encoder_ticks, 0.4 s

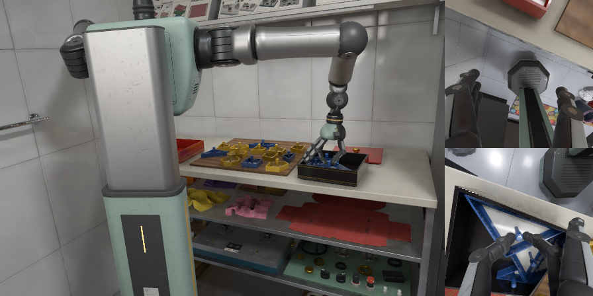R joints 83 100 -109 100 -66 3 -3, 288 -581 81, -3 11 -99, -5 99 11, 10, tips 0 -15 145, 23 90 139, 0 13 147, -23 89 139. L joints 113 28 -127 132 -58 -1 -85, 371 135 166, 0 0 -100, -4 -100 0, 126, tips 0 76 145, 23 -74 147, 0 -74 147, -23 -74 147. Torso joints 784. Base. Camera -952 -377 495, 95 16 -27, 15 -99 -7
2998,3182,809,3190,1293,2078,2013,10,0,-15,145,23,90,139,0,13,147,-23,89,139,3335,2366,605,3553,1391,2034,1081,126,0,76,145,23,-74,147,0,-74,147,-23,-74,147,784,0,0,2048

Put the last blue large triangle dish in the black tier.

2977,3166,783,3179,1343,2076,2017,0,0,-11,143,23,94,135,0,8,145,-23,89,139,3335,2366,605,3553,1391,2033,1081,126,0,76,145,23,-74,147,0,-74,147,-23,-74,147,784,0,0,2048
